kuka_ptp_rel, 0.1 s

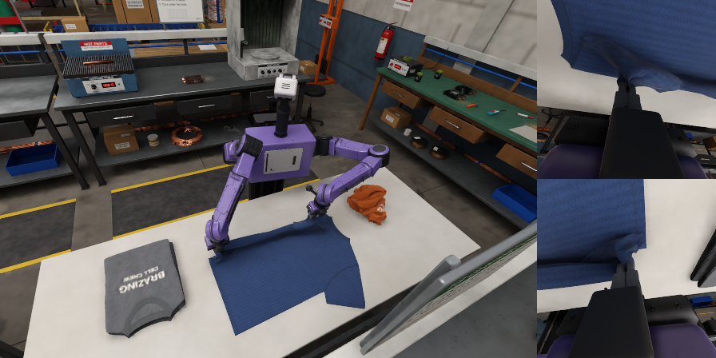R joints 135 -10 -27 105 42 -60 -30, 429 -376 892, -23 -4 -97, 18 -98 -1, 5. L joints 111 40 69 118 86 93 -127, 371 100 940, -22 -4 -97, 18 -98 0, 4. Torso joints 727. Base. Camera 1088 -381 1909, -70 23 -67, 25 97 7

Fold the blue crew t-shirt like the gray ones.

R: PTP_REL {A1 0.58, A2 -0.19, A3 0.13, A4 1.28, A5 -0.08, A6 0.83, A7 -0.75}
R: GRIP(6.7)
L: PTP_REL {A1 0.16, A2 0.62, A3 0.01, A4 1.29, A5 -0.10, A6 -0.16, A7 0.76}
L: GRIP(0.9)
SET_base({forward 5.6, left 0.0, turn_left -0.10})
